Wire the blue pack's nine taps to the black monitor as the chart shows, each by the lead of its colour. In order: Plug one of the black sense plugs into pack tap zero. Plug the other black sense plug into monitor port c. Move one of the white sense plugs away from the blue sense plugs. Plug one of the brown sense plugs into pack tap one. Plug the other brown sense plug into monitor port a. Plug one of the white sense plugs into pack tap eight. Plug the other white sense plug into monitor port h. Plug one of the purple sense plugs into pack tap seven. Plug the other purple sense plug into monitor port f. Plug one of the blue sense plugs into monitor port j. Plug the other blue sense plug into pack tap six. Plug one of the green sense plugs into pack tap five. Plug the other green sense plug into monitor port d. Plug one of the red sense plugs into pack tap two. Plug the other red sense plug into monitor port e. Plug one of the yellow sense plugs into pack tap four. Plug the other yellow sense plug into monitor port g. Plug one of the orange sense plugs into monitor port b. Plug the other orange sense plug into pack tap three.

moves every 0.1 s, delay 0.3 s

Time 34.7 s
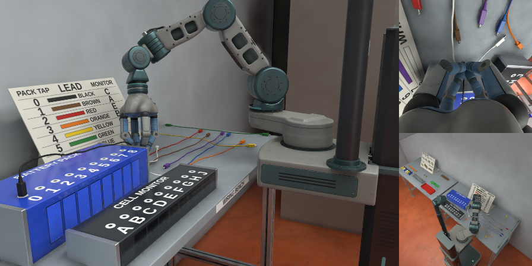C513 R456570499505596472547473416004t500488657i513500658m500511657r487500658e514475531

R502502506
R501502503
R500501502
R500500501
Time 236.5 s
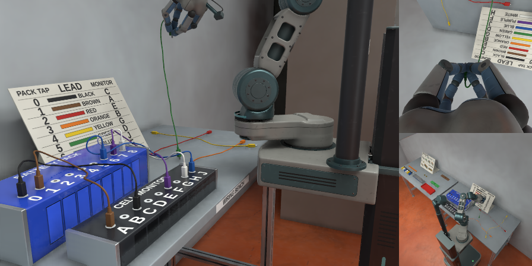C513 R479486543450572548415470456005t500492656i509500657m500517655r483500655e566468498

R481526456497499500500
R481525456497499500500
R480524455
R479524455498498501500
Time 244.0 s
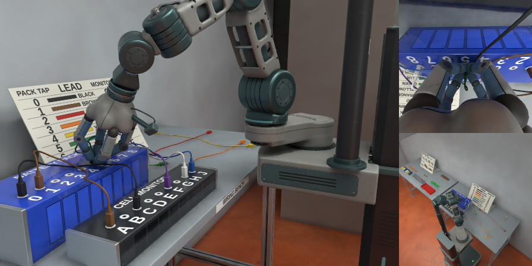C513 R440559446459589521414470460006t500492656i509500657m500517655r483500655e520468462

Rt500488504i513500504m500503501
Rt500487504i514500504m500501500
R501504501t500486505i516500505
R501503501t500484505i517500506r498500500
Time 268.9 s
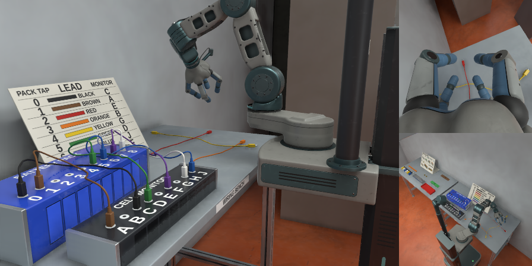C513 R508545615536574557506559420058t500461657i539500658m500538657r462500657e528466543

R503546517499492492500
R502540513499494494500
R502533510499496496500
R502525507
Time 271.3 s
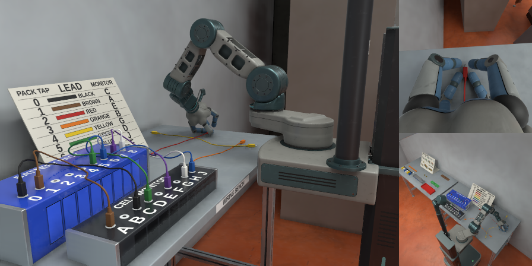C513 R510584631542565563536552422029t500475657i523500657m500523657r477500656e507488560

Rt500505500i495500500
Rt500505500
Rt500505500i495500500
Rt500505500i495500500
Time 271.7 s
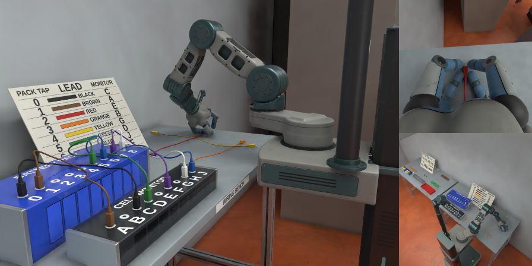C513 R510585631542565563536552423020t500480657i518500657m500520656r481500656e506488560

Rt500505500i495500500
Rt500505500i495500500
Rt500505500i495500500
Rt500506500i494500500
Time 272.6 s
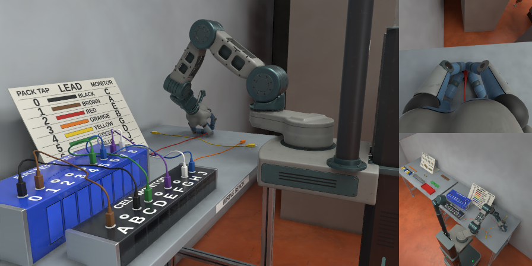C513 R510585631542565564536552423011t500490659i511500659m500520656r481500656e506488560

R500499501
R500496501
R500491501
R500486500
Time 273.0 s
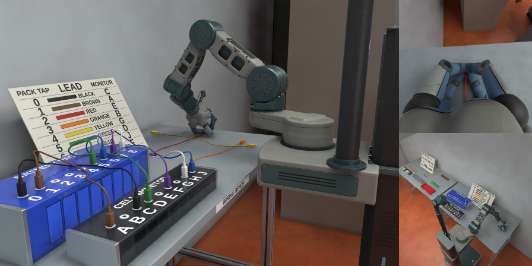C513 R510585631542565563536552422007t500492657i508500657m500518655r484500655e506489560

R500484500
R500485500
R500491501
hold
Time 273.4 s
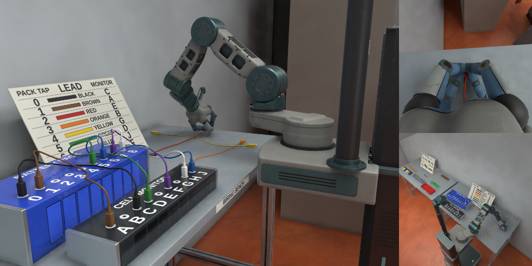C513 R510581632542565563536552422007t500492657i508500657m500518655r484500655e508486560

R500500500
hold
hold
hold
hold
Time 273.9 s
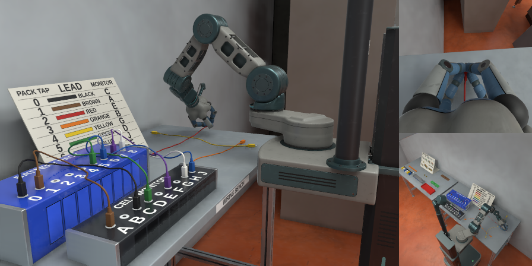C513 R510578632542565563536552422007t500492657i508500657m500518655r484500655e509484559

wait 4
R499495497
R497489493500500501500
R494480486499501502500
R491472480498502504500
R489464474498503506500
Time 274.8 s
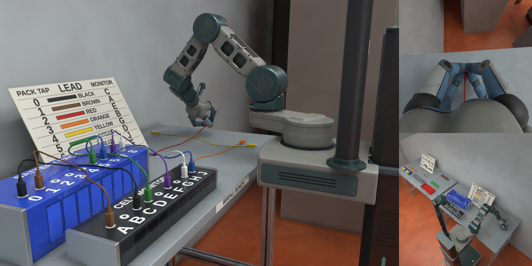C513 R509576631542565563536552422007t500492657i508500657m500518655r484500655e509484558

R488459471497504508500
R486456470496505511500
R486456470496506513500
R487455470496506514500
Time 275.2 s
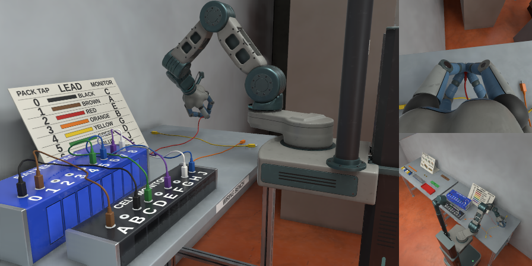C513 R505564622539569560530553420007t500492657i508500657m500518655r484500655e515475551

R487455470496506515500
R488455470495505515500
R488455470495505516500
R488456470496505516500
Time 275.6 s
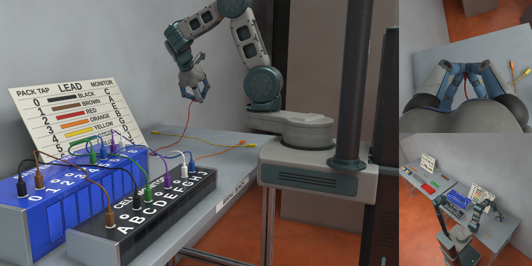C513 R499545608528579554513552416007t500492657i508500657m500518655r484500655e527466541

R488456469496505516500e521497489
R487457468496504517500
R487457469495504518500
R487457468495504518500e508500481
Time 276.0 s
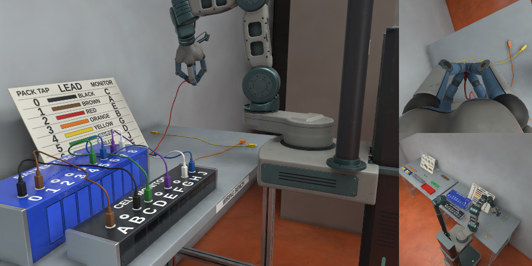C513 R494526595512587548496549413007t500492657i508500657m500518655r484500655e540462533

R487458467495504517500e502500474
R487460465496503517500e498500469
R487461465496503517500e496501467
R486462464495503516500e493501466
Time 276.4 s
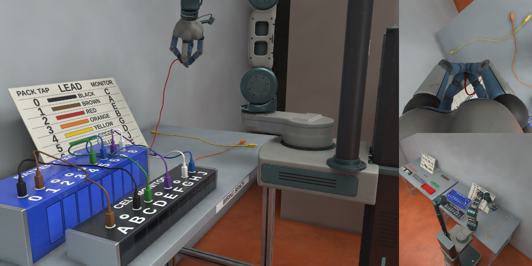C513 R488507582490590542479539410007t500492657i508500657m500518655r484500655e547461527

R484464462495502516500e492499465
R484467460495502515500e495500465
R484469460495502515500e499501467
R482471459495503515500e504501471
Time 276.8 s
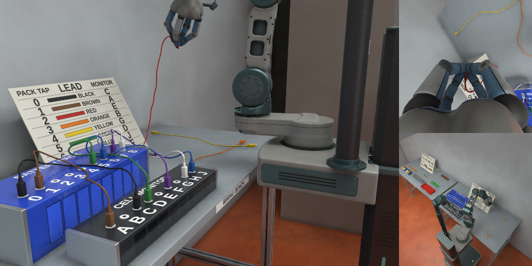C513 R481491566469588537467526409007t500492657i508500657m500518655r484500655e546461514

R482473457494503514500e507501475
R481477455494502513500e508500479
R480481453493502511500e505500482
R480485452493502510500e500499483
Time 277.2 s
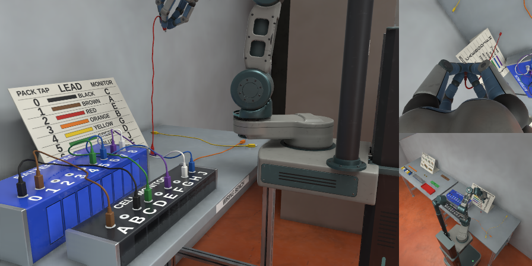C513 R473477548452582532459511409007t500492657i508500657m500518655r484500655e545462500

R479489451493503509500e500499483
R479494450493503507500e500499482
R479497450493503506500e498499482
R479500450493503505500e497499482
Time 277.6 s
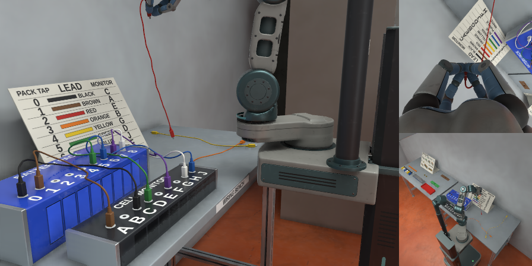C513 R464470528440576526455496411007t500492657i508500657m500518655r484500655e546462491

R479502450494504505500
R479505450494504504500m500472482
R479508450494504503500
R478512451494504502500
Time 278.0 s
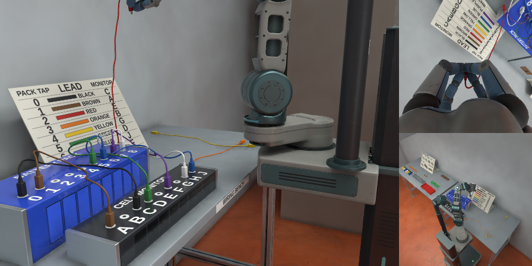C513 R455469506435573522452483414007t500492657i508500657m500518655r484500655e545461482

R478514451494504502500
R479517452494505502500
R480519453495505502500
R481521453495505502500
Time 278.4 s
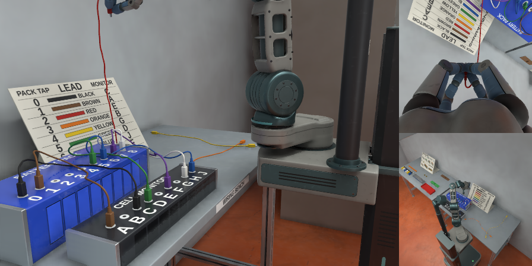C513 R445474485434572520447474420007t500492657i508500657m500518655r484500655e541461474

R482523454495505501500
R483526456495505501500
R484528457495505501500
R485531458495505501500
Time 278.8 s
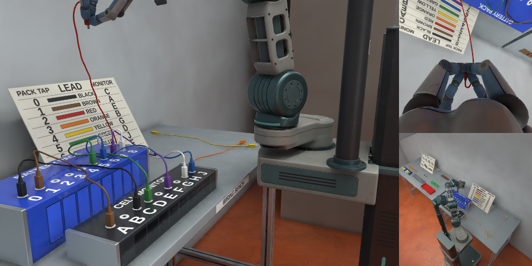C513 R437483465434572520441466427007t500492657i508500657m500518655r484500655e535463466

R486533459495505501500
R488536461495505501500
R489539464495506501500
R491542468495506500500
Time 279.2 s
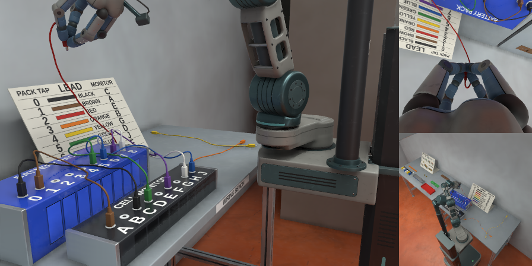C513 R430496446435573520436461434007t500492657i508500657m500518655r484500655e529466457

R493544471495506500500
R495546475495507499500
R498548479496507499500
R501548482497505499500
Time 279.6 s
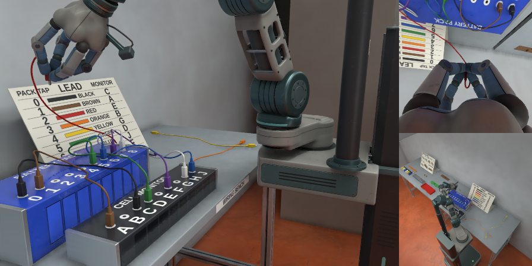C513 R425513431437574521430456444007t500492657i508500657m500518655r484500655e524471449

R504545486498504499500
R506538490498504499500
R506531492
R506523495499501499500
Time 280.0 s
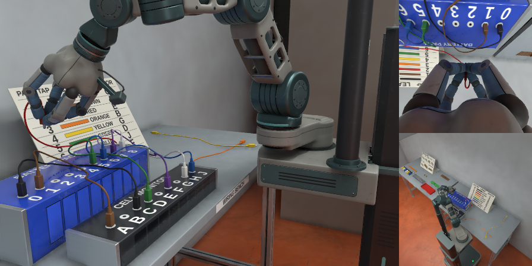C513 R425534422440576523424455453007t500492657i508500657m500518655r484500655e520476443

R505517497
R503511498
R502507499
hold
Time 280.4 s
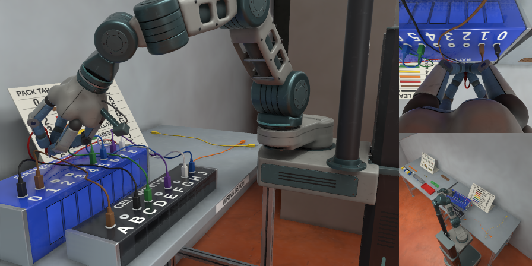C513 R427546419441577524422455456007t500492657i508500657m500518655r484500655e519478440

hold
hold
R500500501500501500500
hold
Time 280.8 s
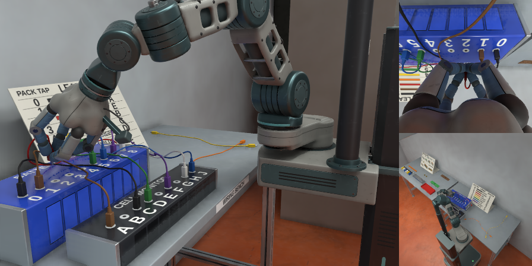C513 R428549419441577524422455456007t500492657i508500657m500518655r484500655e519478439

hold
R501502500500500499500
R501504499
R501506499500500499500
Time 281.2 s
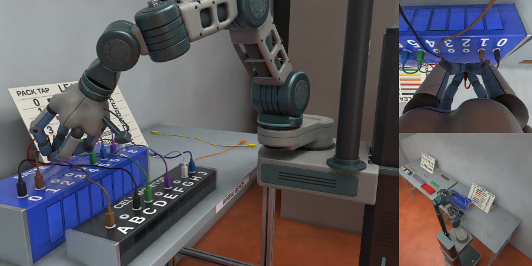C513 R428549419442577525422455457007t500492657i508500657m500518655r484500655e519479439

R502505499
R502505500499500499500
R501505499
R501505500500500499500
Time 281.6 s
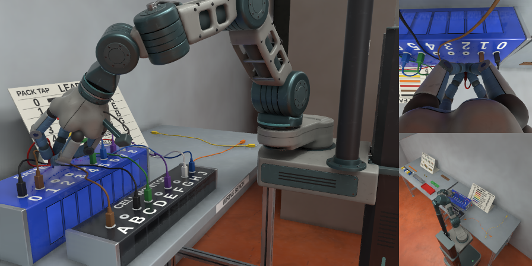C513 R428551419443578525421456457007t500492657i508500657m500518655r484500655e519479439

R501505500500500499500
R502505500
R501506500499500499500
R501506499
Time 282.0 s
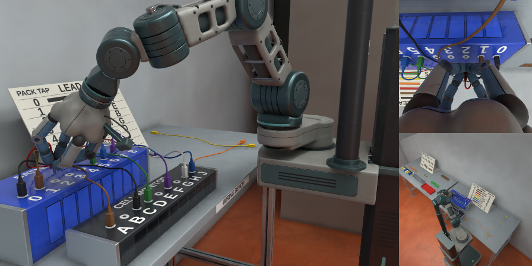C513 R429553418444579524421457457007t500492657i508500657m500518655r484500655e518479439

R500505500
R500504500
R500504500
R500504500
